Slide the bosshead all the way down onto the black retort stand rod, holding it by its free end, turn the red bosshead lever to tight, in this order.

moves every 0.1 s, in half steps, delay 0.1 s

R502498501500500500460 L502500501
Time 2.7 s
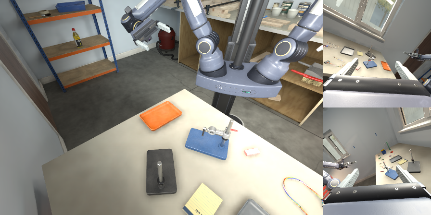C542 R496555415561507421425539446110e521512491 L641562369407507463463462585110e683501444

R506506490500498502460
R515516476499494506460
R526530455499488513500 L500498500
R536546436500482518460
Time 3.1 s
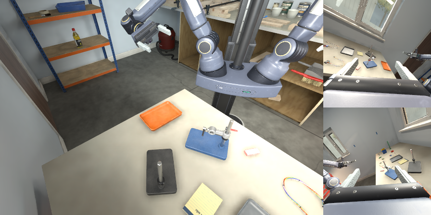C542 R499558410564509424426535443089e519513491 L641562369407507463463462585110e683501444

R541554422501480522466
R545560413502478524500
R547562411502478524500
R545562413502478524500
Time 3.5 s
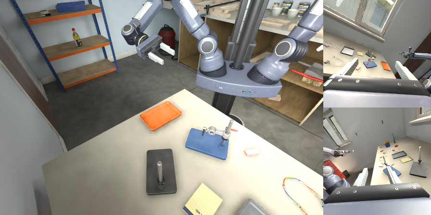C542 R508570393573520434431525432055e507521486 L641562369407507463463462585110e683501444

R547564413500478525500
R545562411500478525500
R545564411502478526500
R543564414502478526500e465548414
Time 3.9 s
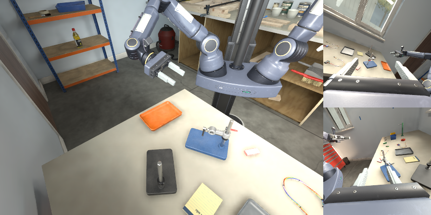C542 R517583374578533447441513421055e497531472 L641562369407507463463462585110e683501444

R543562414500478525500 L502500501
R543562414500478525500
R544560416500478525500
R539556421502480524500
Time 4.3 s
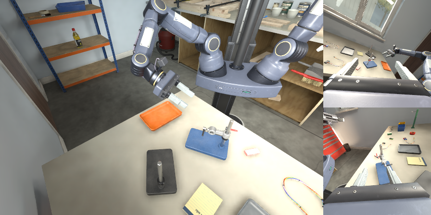C542 R527596356579546460453504412055e493541452 L641562369407507463463462585110e683501444

R530544437500486518500
R521530458501490512500
R511518477500494508500
R504506493
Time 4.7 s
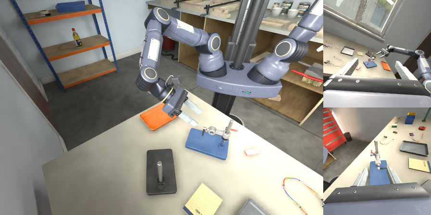C542 R531604346577554468461500408055e496546439 L641562369407507463463462585110e683501444

R502500500
hold
hold
hold
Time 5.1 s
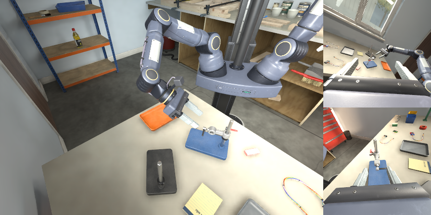C542 R532604346577555467461500408055e496546439 L641562369407507463463462585110e683501444

hold
R501496504
hold
hold
